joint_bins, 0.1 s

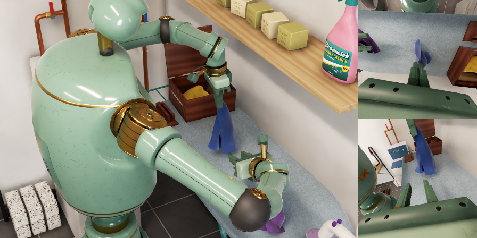R joints 70 66 -96 110 -38 43 -110, 382 -144 1017, 1 93 -37, 100 -2 -1, 32. L joints 87 20 -77 109 124 -125 -57, 407 34 1100, 10 -2 -99, 14 99 -1, 2. Torso joints 403. Base. Camera -268 -1173 2016, 33 75 -58, 91 -41 -1

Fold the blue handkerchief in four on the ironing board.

128 128 128 128 128 128 128 74 128 127 130 128 133 124 121 1 128 128 128 128
